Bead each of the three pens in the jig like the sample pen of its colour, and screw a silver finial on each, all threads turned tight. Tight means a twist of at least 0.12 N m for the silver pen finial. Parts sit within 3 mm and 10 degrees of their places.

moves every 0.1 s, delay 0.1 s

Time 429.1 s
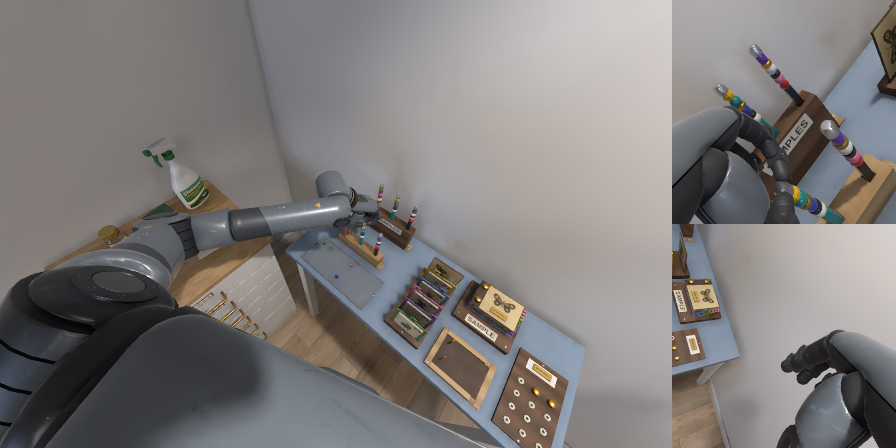C552 R675550217502596472512527595096t517487622i529606623m506607625r482607621e597515175 L521652364500600501412500453001t518466607i525443609m506455563r486457557e420593312 E522553

Lt501485493i499514491
Lt502483491i499516489
Lt502481490i499518488
L500501501i498518487
hold
L500501500
hold
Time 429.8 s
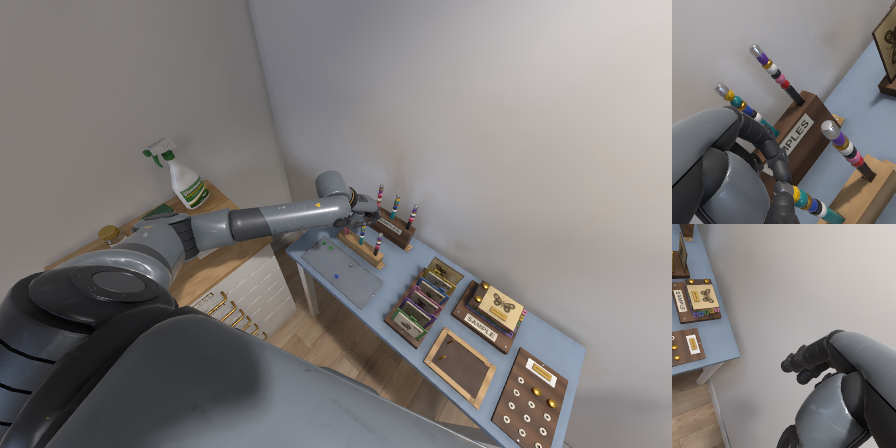C552 R675550217502596472512527595096t517487622i529606623m506607625r482607621e597515175 L521652364500600501412500453001t518466607i525443609m506455563r486457556e420593312 E522553

hold
L501501501499513501500
L501501500499525501500
L501501500500529500500
L501501500500527500500
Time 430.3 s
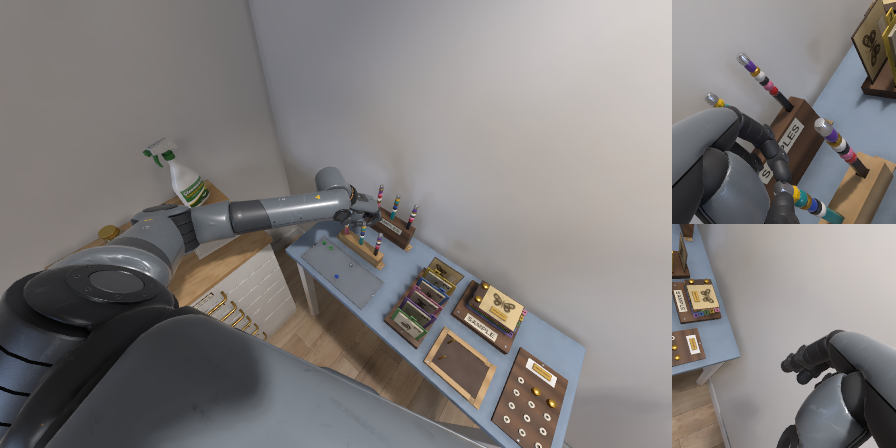C552 R675550217502596472512527595096t517487622i529606623m506607625r482607621e597515175 L521652364500600501403500474001t517466607i525443609m506455563r486457556e421587317 E522553

L501501500499518500500
hold
hold
hold
